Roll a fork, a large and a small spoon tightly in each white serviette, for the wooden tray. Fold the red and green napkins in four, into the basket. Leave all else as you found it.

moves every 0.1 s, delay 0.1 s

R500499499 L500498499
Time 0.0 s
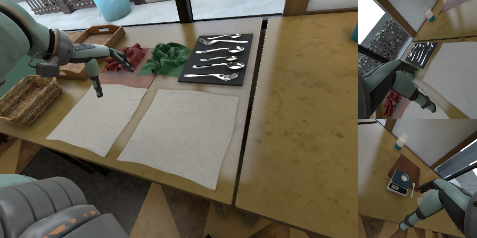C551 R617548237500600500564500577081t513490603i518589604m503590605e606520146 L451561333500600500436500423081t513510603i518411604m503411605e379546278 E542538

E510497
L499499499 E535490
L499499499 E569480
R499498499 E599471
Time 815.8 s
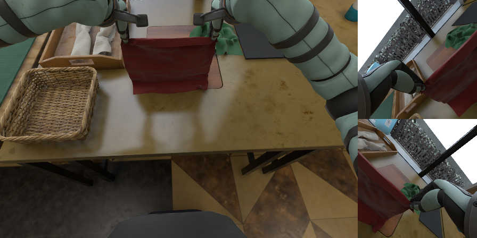C561 R529573355499599514494486599000t512532605i518542605m503540605e591567298 L473573351499599513506513401000t512470605i514458605m503460606e409543288 E497546

R500511513498500500500 L499511512498500499500
R500511513498500500500 L499511512498500500500
R499511512498499500500 L500511513498500500500
R499511512498500500500 L499512513498500500500
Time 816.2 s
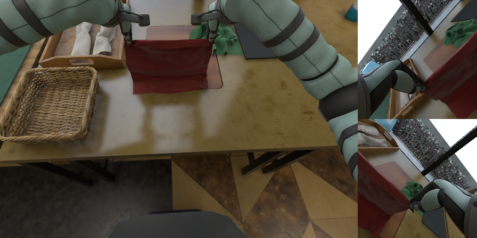C561 R528579361499600509494491599000t512532605i518542605m503540605e588569298 L473579357499600509506509401000t512470605i514458605m503460606e412546289 E497546

R500512513498500500500 L499512513498500500500
R500511513498500499500 L499512513498500500500
R499511512497500499500 L500512512498500500500
R499511513498500500500 L499511512498500500500
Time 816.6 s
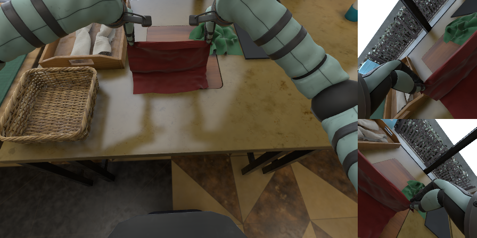C561 R528585367500600505494495600000t512532605i518542605m503540605e585569299 L472585363499600505506505400000t512470605i514458605m503460606e415550291 E497546

R499512513498500500500 L499511513498500500500
R500512512498500500500 L500511513498500499500
R500511513498500500500 L499511513498500500500
R499510512498500500500 L499511512498500500500
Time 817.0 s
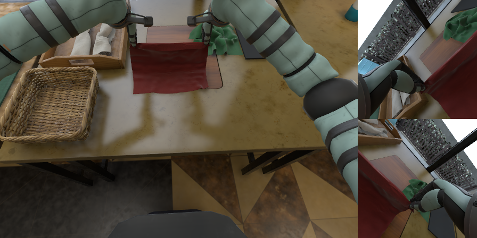C561 R527591373500600501494499600000t512532605i518542605m503540605e581569300 L472591369500600501506501400000t512470605i514458605m503460606e420552292 E497546

R500506506 L500506506
L500501501500500500500
hold
L500497498
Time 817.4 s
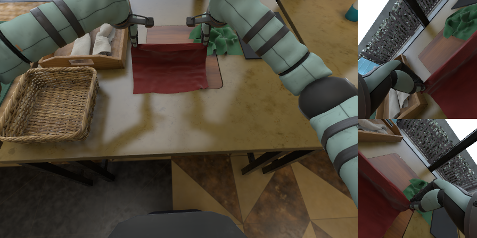C561 R527593375500600500494500600000t512532605i518542605m503540605e580569300 L472593371500600500506500400000t512470605i514458605m503460606e422553293 E497546

R500498499
hold
hold
R499503500498500500500 L499504500498500500500
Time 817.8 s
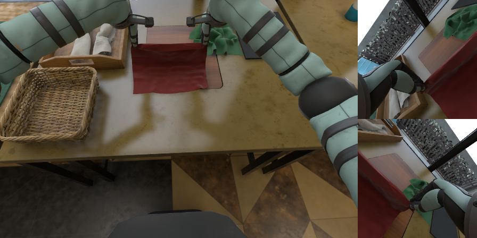C561 R527593375500600500494500600000t512532605i518542605m503540605e579569300 L472593371500600500506500400000t512470605i514458605m503460606e422553293 E497546

R498508499496500500500 L498508499496500499500e506501502
R499509495495500500500 L499509495495500499500
R501508490494500500500 L499508490495500500500
R501507487494500500500 L500508487495500500500
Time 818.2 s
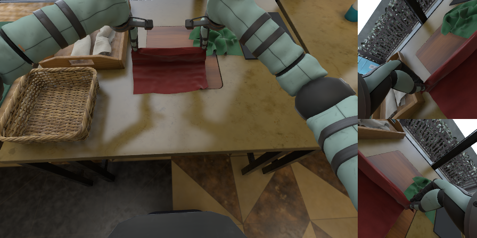C561 R527598373500600492494508600000t512532605i518542605m503540605e578570300 L471598370501600493506493400000t512470605i514458605m503460606e422554293 E497546

R501507487495500499500 L501507487494500500500
R501508486495500499500 L501508486494500500500
R501509485494500500500 L501509485494500500500
R501509486494500500500 L500509486494500500500
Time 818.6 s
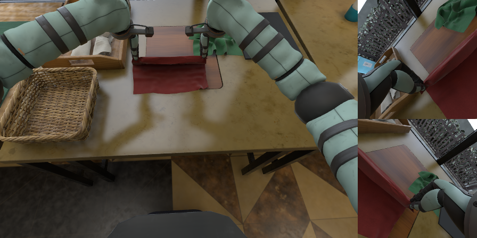C561 R527602367501599484494516599000t512532605i518542605m503540605e579573299 L472602364501599484506484401000t512470605i514458605m503460606e421555292 E497546

R501509486494500500500 L500509486495500499500
R501509487495500500500 L501509487496500499500
R501507489497500500500 L500508489497500500500
R501506490498500499500 L500506490497500500500
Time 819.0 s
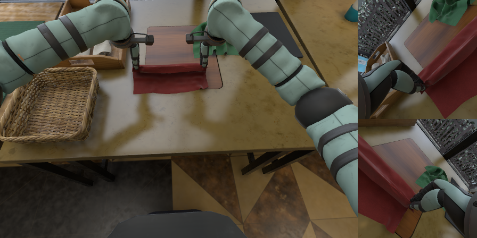C561 R528606362501597478494522597000t512532605i518542605m503540605e580575298 L472607359502598478506478403000t512470605i514458605m503460606e420557292 E497546

R501507490498500499500 L501506490
R501507491498500500500 L501507491499500500500
R500507492 L500508491
R500507492 L500507492
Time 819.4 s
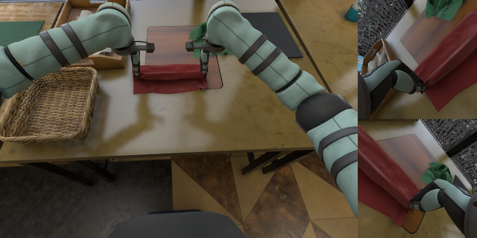C561 R528610359501597475494525597000t512532605i518542605m503540605e582578296 L472610355502597476506476403000t512470605i514458605m503460606e418559291 E497546

R501507491 L500507492
R501505493501500500500 L500505493
R500504495502500500500 L500503494502500500500
R500503495502500500500 L500503495
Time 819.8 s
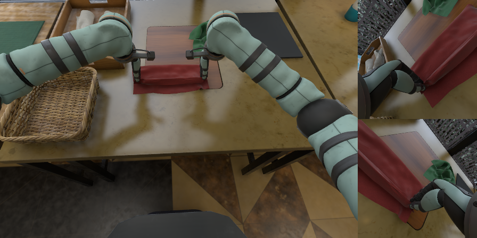C561 R528614356501597477494523597000t512532605i518542605m503540605e583580294 L472613352502597477506477403000t512470605i514458605m503460606e416561289 E497546

R500502495502500500500 L500503496502500500500
hold
R501499498 L500499498
hold
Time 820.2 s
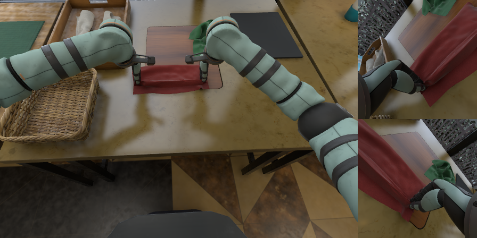C561 R528615355501598478494522597000t512532605i518542605m503540605e584581293 L472615352502598479506479402000t512470605i514458605m503460606e416562289 E497546

hold
R500499498504500501500 L500499497503500501500
R500499496507500501500 L500500495506500501500
R501499495507500500500 L500500495507500501500
R501500495507500500500 L500500495508501501500
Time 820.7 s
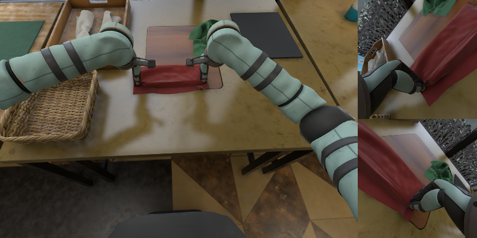C561 R528615354501599485494515599000t512532605i518542605m503540605e587583291 L472615351501599485506485401000t512470605i514458605m503460606e414563288 E497546

R500501496507500500500 L500501496508501501500
R500501497507500500500 L500502497508500500500
R500501498507500501500 L500502497508500500500
R500502497507500501500 L500502497507500500500
